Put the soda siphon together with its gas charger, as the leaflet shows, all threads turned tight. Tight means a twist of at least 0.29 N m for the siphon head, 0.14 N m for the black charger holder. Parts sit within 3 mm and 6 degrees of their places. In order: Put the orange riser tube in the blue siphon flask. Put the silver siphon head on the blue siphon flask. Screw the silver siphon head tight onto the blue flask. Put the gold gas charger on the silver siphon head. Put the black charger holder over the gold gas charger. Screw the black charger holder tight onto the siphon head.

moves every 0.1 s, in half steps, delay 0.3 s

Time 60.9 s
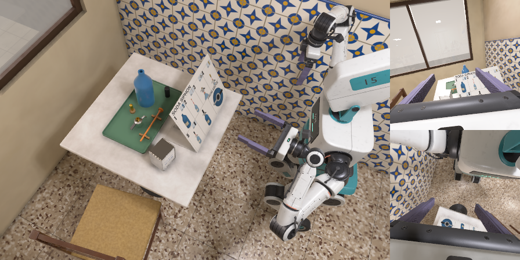C560 R627748475500600500477500403128e672713526 L561738400416507553553504584128e598788316

hold
R500496500 L500496500
R500488500e500488500 L500488500e500488500
R500476500e500474500 L500476500e501476498
R500464500e500464500 L500464500e501464498
R500456500e500460497 L500456500e498456503
R500450500e499458494 L500450500e493452505
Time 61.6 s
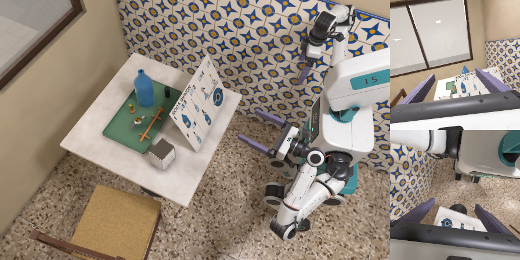C560 R627746475500600500477500403128e672712526 L560736400416507553554504584128e598787316

R500454500e500458497 L500454500e498456503
R500460500e500458500 L500460500e500460500
R500462500e500460503 L500460500e501460498
R500460500e500460500 L500460500e501460498
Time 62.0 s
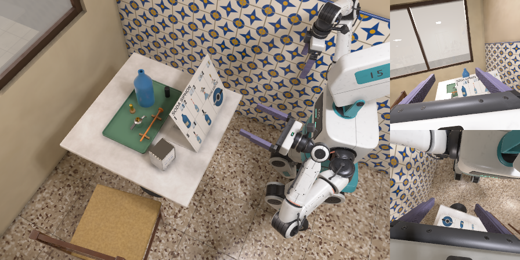C560 R627736475500600500477500403128e672704525 L560726400416507553553504584128e598778317

R500460500e500460500 L500462500e501462498
R500460500e500460500 L500462500e500462500
R500460500e500460500 L500458500e500460500
R500460500e500460500 L500458500e500458500
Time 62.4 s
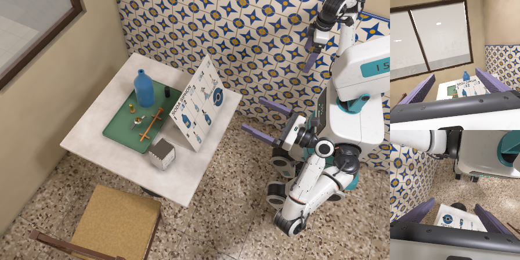C560 R627728475500600500477500403128e672695525 L560717400416507553553504584128e598769317

R500460500e500460500 L500460500e500460500
R500462500e502460501 L500462500e500462500
R500462500e502460501 L500462500e501462498
R500460500e500460500 L500460500e501460498
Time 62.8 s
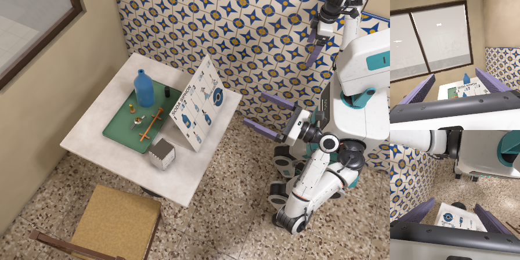C560 R627719475500600500477500403128e672686525 L560708400416507553553504584128e598760317

R500460500e499460502 L500460500e500460500
R500464500e500460503 L500464500e501464498
R500472500e501464506 L500472500e507470495
R500484500e501476506 L500484500e505482497
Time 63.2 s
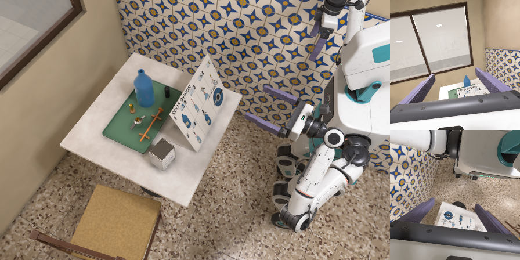C560 R627710475500600500477500403128e672677525 L560700400416507553553504584128e598751316

R500494500
hold
L500498500
hold
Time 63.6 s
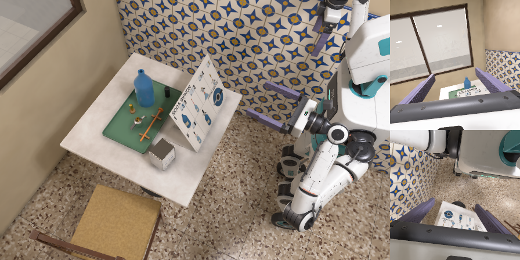C560 R627705475500600500477500403128e672670526 L561695400416507553553504584128e599745316

hold
B501500501
B503500507
B508500517
B513500528
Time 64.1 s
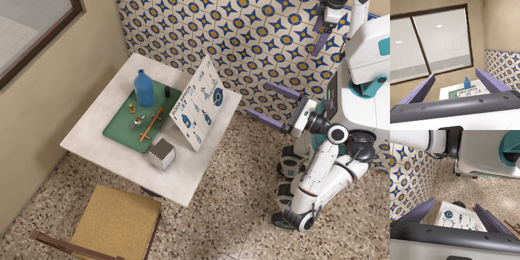C560 R627705475500600500477500403128e672670526 L561695400416507553553504584128e599745316

L497502498 B517501538
B521501546
R500500497 B525501554
B528501562
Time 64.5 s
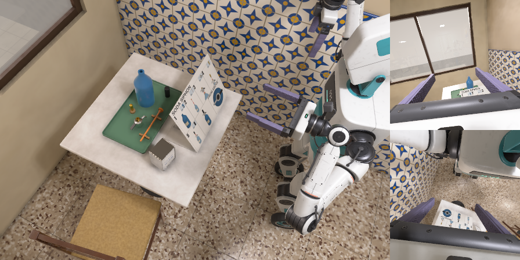C560 R622705473500600500482500402128e664670526 L559695395413507549549504587128e601745313

L498500499 B531502568
R498500499 B533502572
B535503576
B536503579
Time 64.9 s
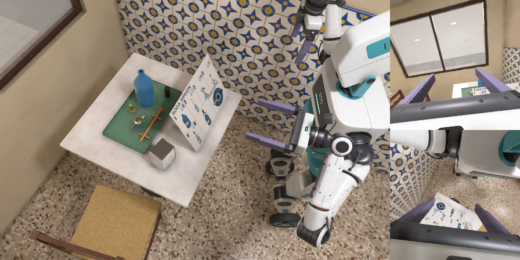C560 R604705464500600500498500400128e637670523 L554695377406507534535504594128e609745302

B536503580
B536503579
B536502578
B534502575
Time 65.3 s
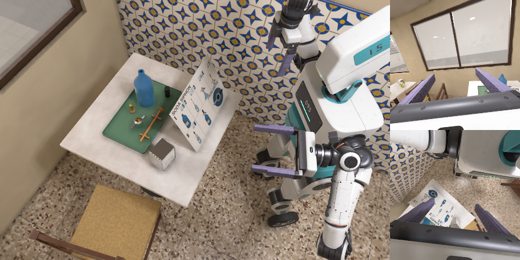C560 R581705446500600500521500402128e600670511 L553695350401507512512504599128e624745290

B532502570
B530502565
B527502559
B523501551
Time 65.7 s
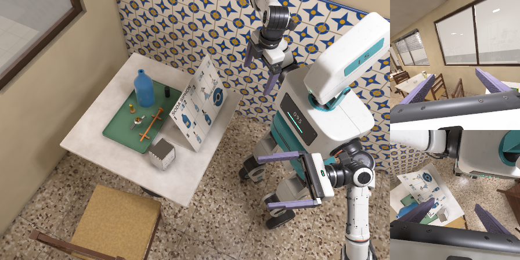C560 R563705423500600500544500410128e566670491 L558695323401507488489504599128e641745282

B519501542
L500498503 B515500533
B511500524
L499500502 B506500514
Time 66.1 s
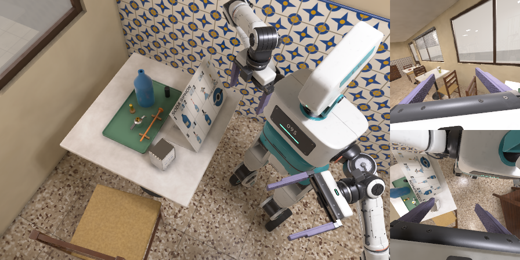C560 R553705403500600500559500419128e543670470 L566695303405507471471504596128e655745278

R500500503 B502500503
L500500503 B502500493
B506500484
L497500500 B511500475
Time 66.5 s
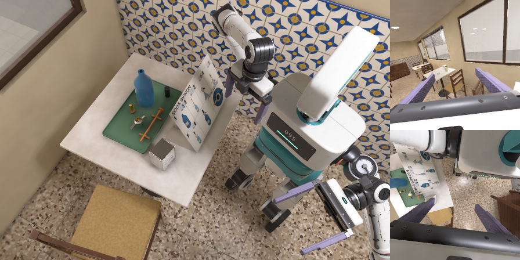C560 R550705394500600500565500424128e535670460 L571695296407507463464504593128e661745277

B515500465
L497500500 B518499457
B521499450
R499500502 L497500500 B524499443
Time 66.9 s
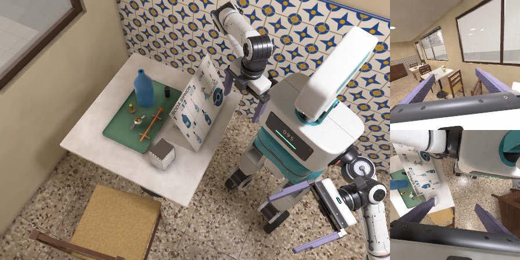C560 R548705396500600500562500421128e535670463 L564695297406507467468504595128e653745274

R499500502 B526498436
L497502500 B528498430
B530498426
B532498423
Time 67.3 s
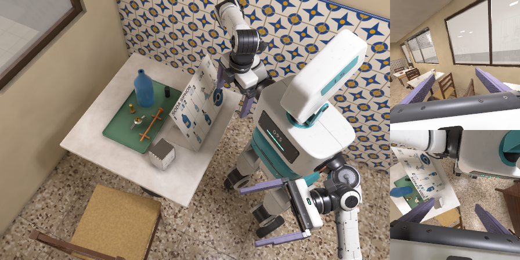C560 R540705403500600500549500413128e538670470 L541695302402507482482504598128e625745266

B533498421
B533497419
B533497419
B532498420
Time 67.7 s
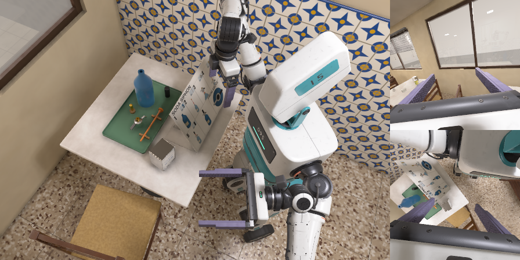C560 R530705414500600500529500404128e543670481 L509695316400507504504504600128e583745262

B531498423
B530498426
B529498430
B527498435
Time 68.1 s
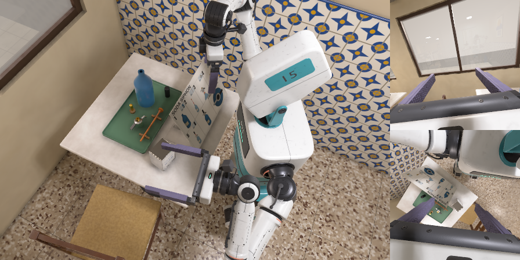C560 R522705430500600500504500400128e551670491 L478695340404507528529504596128e537745269

B524499441
B521499448
L502498497 B518499456
B515499464
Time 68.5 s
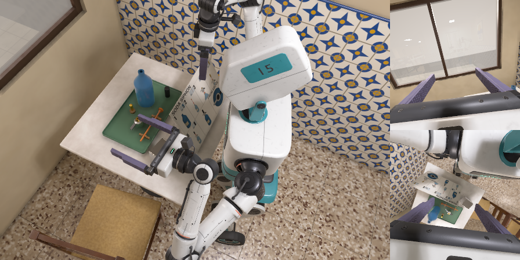C560 R519705444500600500483500401128e560670498 L456695366413507548549504587128e499745284

B511500473
B507500482
R500498497 B503500491
L502500497
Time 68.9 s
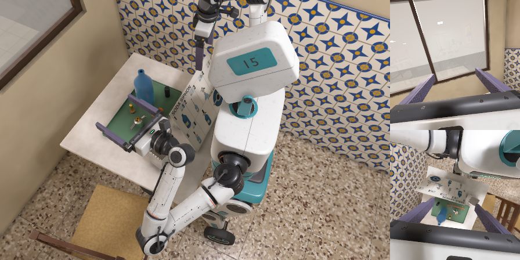C560 R518705454500600500469500405128e567670501 L445695385420507560560504580128e476745298

hold
hold
hold
hold
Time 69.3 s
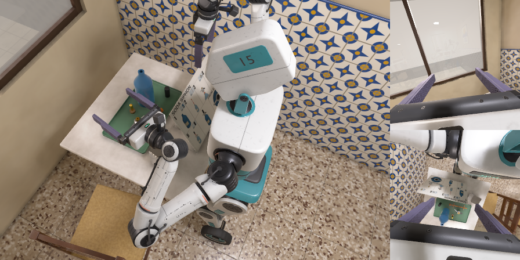C560 R518705456500600500466500406128e569670501 L443695389422507563563504578128e471745302

hold
R502498504500502500500
R503498510500506503500
R502496517499510504500
R504496521499512504500e527500504
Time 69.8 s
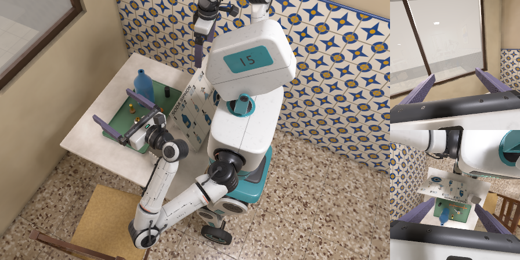C560 R518705456500600500466500406128e569670501 L443695389422507563563504578128e471745301

R506494528501516506500e534500502
R509494533499520507500e538504507
R510494539499522507500e542508511
R513492544498526509500e548510510
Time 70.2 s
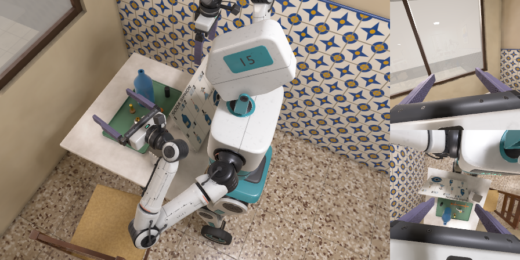C560 R519704459498600500460499408128e572670502 L443695389422507563563504578128e471745301

R517492547497528510500e552514511
R521494550494528511500e556520514
R523498554493530509500e560524515
R525500556491532511500e560528515
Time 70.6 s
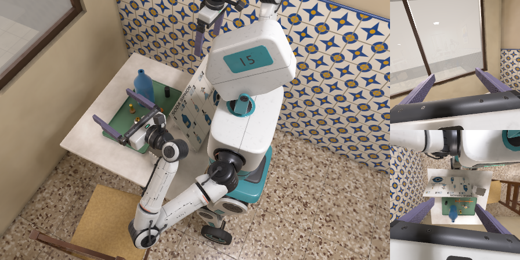C560 R521703467492600500445495416128e582672504 L443695389422507563563504578128e471745301

R528502555488532511500e560534517
R530508555487532510500e559542519
R529514554484532510500e556548519
R527518552481530508500e552554521
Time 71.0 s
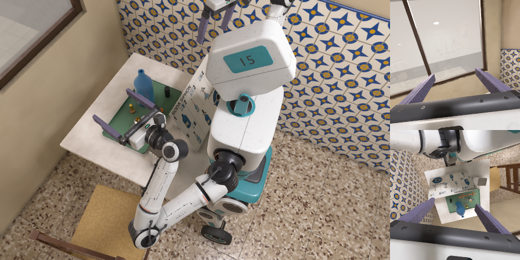C560 R526702479483598497428485432128e595677508 L443695389422507563563504578128e471745301

R527524547478528508500e547558522
R523530542478526508500e540564524
R518534535477522507500e531568525
R512538527476518504500e521568525
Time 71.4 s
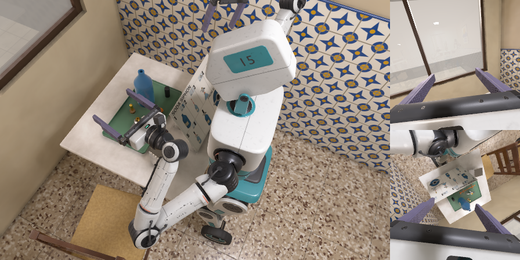C560 R533705490473596489416471453128e607688512 L443695389422507563563504578128e471745301

R505542519475514503500e513570526
R497544510476510501500e503572528
R490544503477508500500e490566528
R485544493478504498500
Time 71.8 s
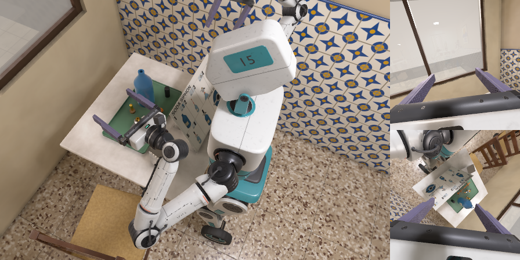C560 R537712498465591477412459475128e614704518 L443695389422507563563504578128e471745301

R480540484480498497500e469558529
R474538474484496495500e459548529
R472536468488494493500e453540527
R472532462491492493500e446532526
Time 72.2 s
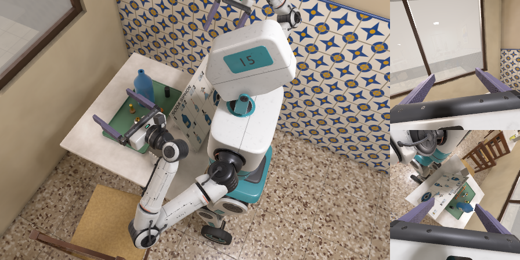C560 R535722499462584463412455488128e612719525 L443695389422507563563504578128e471745301

R471528456493490492500e438526523
R472524455497488490500e435516520 Le498500499
R475520452502488491500e436504516
R479518450506488492500e440492511 Le501500496
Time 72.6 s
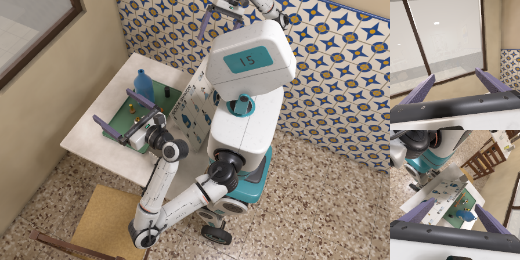C560 R529729492468582452410458489128e603728530 L443695389422507563563504578128e471745301

R482520452509490489500e444482506
R485516455513490490500e438474504
R488516457515492491500e446468500
R492516463515494491500e457470499
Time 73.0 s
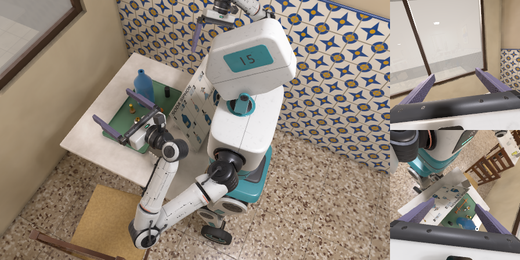C560 R523734482478584450409464480128e589730534 L443695389422507563563504578128e472745301

R495516468516494492500e458464495
R497516475518496494500e465462493
R498516480519498495500e470458489
R500514484519500495500e476458488
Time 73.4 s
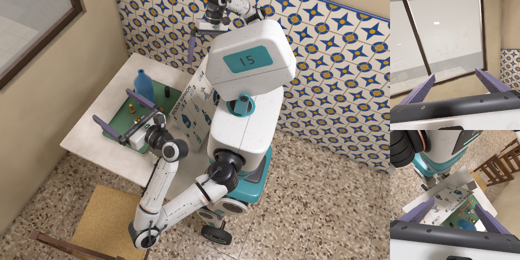C560 R520738472488590459408474471128e577724535 L443695389422507562563504578128e472745301

R500514487519500495500e477458487
R501512493518500497500e482464488
R501510496517502498500e484468488
R501510498515502497500e490468487
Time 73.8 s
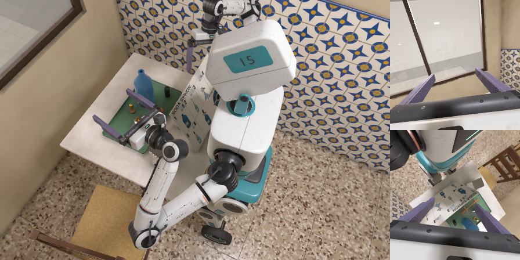C560 R520742468493596473407484466128e570715533 L443695389422507562563504578128e472745301

R503508500512502497500e494470488
R502506501511502499500e496478492
R502504501508502499500
R502504501506502499500
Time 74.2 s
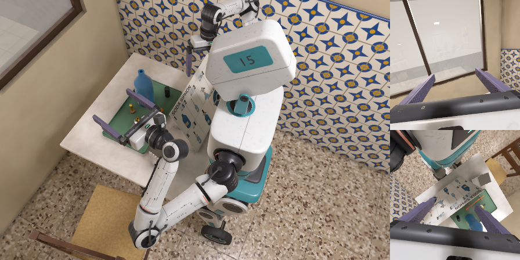C560 R520744467496599486407491466128e566707530 L443695389422507563563504578128e472745301

R499502502506502499500e501488496
hold
R500500500
hold
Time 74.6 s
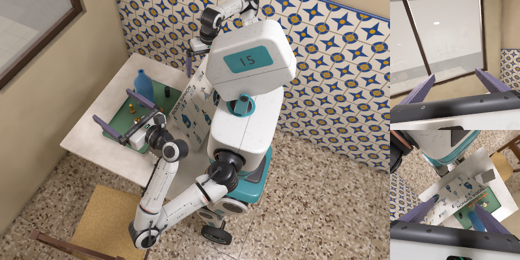C560 R520745467497600492406494467128e565703529 L443695389422507563563504578128e472745301

hold
hold
R489510504499504502460
R475524508499508502460
R458538515497514500460
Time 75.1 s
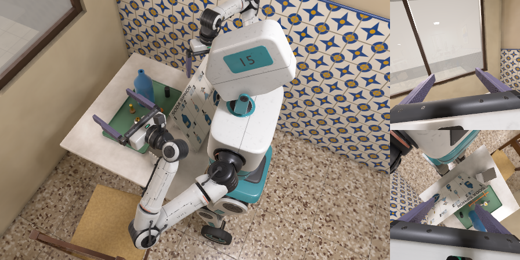C560 R520745467497600494406495467128e565702528 L443695389422507563563504578128e472745301

R441550519496518502460
R430560524498522503460
R425566527496526505460e483522505
R422568527496526505464e482520503
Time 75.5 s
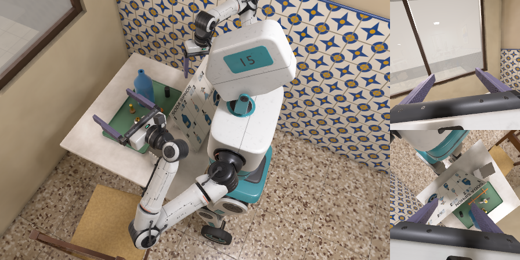C560 R514752469496600493403494475094e564705529 L443695389422507563563504578128e472745301

R421570529496526505500
R422572527496526505500
R426576525495526506500
R430580524495526506500
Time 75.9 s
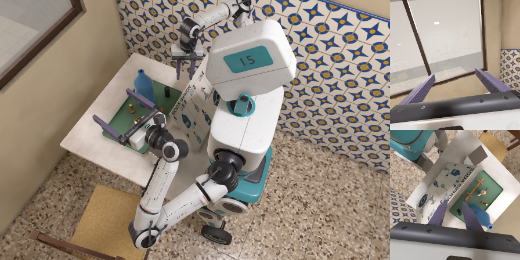C560 R497766475493599491401492493046e559710530 L443695389422507563563504578128e472745301

R437584521496526505500
R444590519496524505500e473528496
R451596517496522505500e477528497
R460600514496522505500
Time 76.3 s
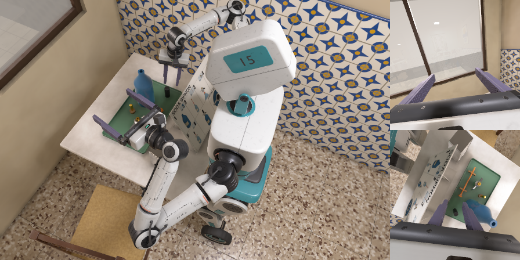C560 R482783481488599489401490513046e553716530 L443695389422507563563504578128e472745301

R470602509496520505500
R479604507496518505500
R486602504495516503500
R493592502496514502500
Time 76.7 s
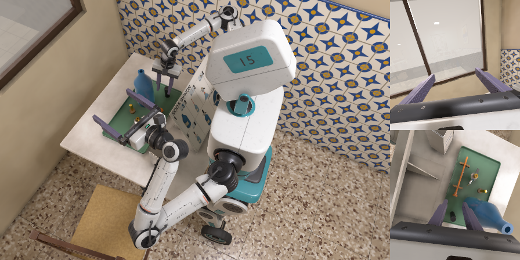C560 R472805484485598489405489529046e547723529 L443695389422507563563504578128e472745301

R497578500498510503500e487528494
R498556499499508502500
R500536500499506502500
R500518500
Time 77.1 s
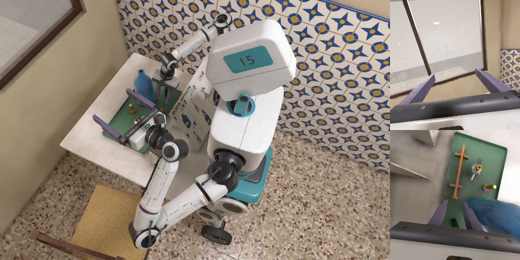C560 R470826485483598488409489540046e543733529 L443695389422507563563504578128e472745301

hold
hold
hold
hold
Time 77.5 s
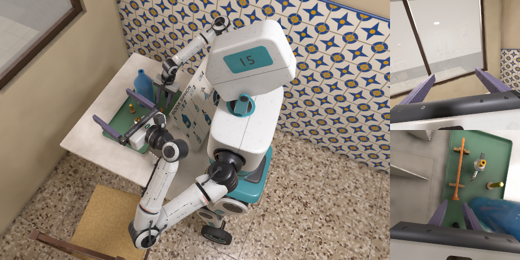C560 R470833485481597488410488543046e542736528 L443695389422507563563504578128e472745301

R497512498
R495528496
R494538495
R491540495502500501500
R492534497
R495526496
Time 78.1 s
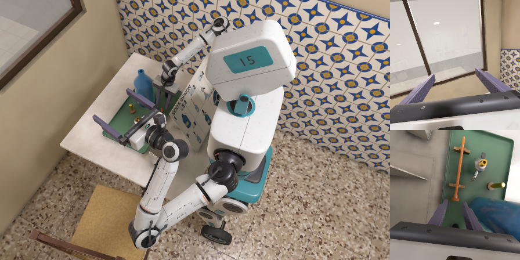C560 R469835485481597488410488543046e541738527 L443695389422507563563504578128e472745301

R497512498
hold
hold
R500500500500500500460
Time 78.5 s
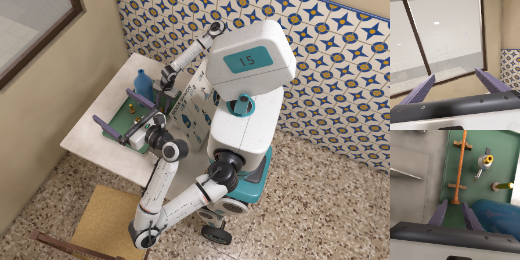C560 R468843484481597488410487543046e538741525 L443695389422507563563504578128e472745301

R500500500500500500460
R500500500500500500460
hold
R500500500500500500462
hold
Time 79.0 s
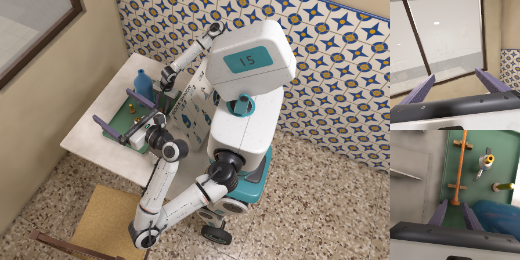C560 R468843484481597488410487543046e538742525 L443695389422507563563504578128e472745301

R500498500
R500488500
R500476500
R500466500
R500462500
